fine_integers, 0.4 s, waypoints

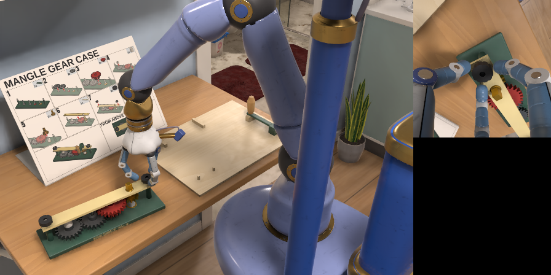R 400 177 87, -1 0 -100, -40 92 0, 36, tips 0 -26 147, 22 13 147, -23 13 146. Base. Camera -393 658 843, 62 -53 -58, -66 -75 -1
39971,17683,8735,6335,-30713,20,3581,0,-2588,14673,2219,1309,14666,-2284,1258,14628,0,0,0

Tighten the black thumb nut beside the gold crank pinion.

39908,17658,8465,19753,-24365,-51,3041,0,-2188,14673,1918,1059,14666,-1984,1109,14628,0,-1,0
